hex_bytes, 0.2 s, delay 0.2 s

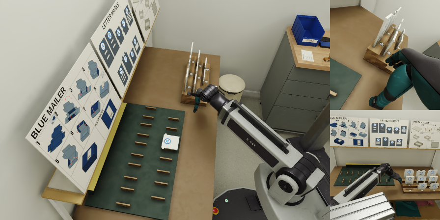R 201 1028 974, -18 98 4, 18 0 98, 93, tips 15 -8 122, 21 102 119, 4 104 123, -12 104 119, -28 100 99. Base. Camera 1139, 2 75 67, 100 -3 0

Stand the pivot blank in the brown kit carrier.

94A5788807FE6547FA000800800800800800800800800800800800800800800800800800800
